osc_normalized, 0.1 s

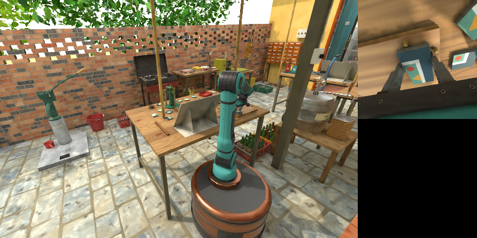R 310 -416 42, 31 -1 -95, 5 100 1, 57. Base. Camera -573 795 697, 75 -48 -45, -55 -83 -5

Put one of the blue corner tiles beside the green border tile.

[0.002, 0.000, -0.004, 0.000, 0.000, 0.000, 0.13, 0.000, 0.000, 0.000]
